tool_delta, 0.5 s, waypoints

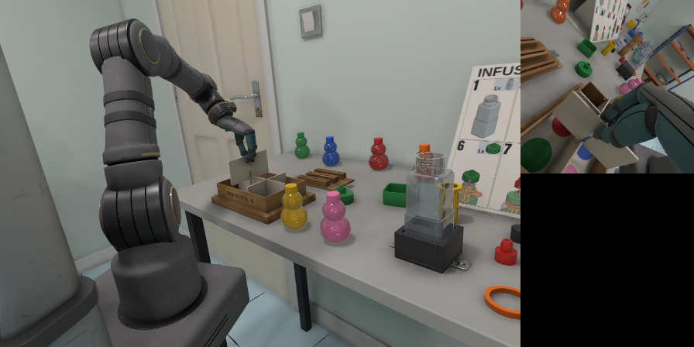R -56 203 801, 8 100 -3, 70 -7 -71, 0, tips 12 34 104, 17 45 105, 2 44 104. Base. Camera 314, -4 29 95, 99 13 0

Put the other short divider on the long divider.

R499497531500500500500t500507497i500495496m503497499
